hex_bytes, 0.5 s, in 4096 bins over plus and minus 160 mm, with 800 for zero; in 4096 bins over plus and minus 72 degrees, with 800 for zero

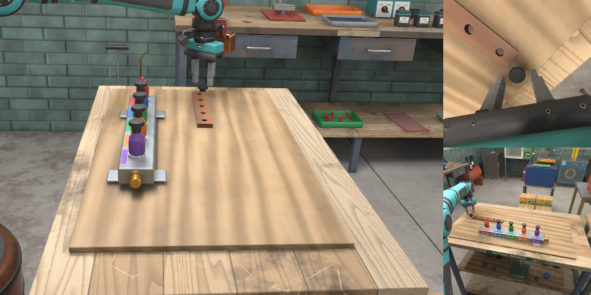R -34 472 1603, 0 100 0, -84 0 54, 43. Camera 525, 2 40 92, 100 -5 0

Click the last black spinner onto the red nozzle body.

8037FF88A8008008009BC
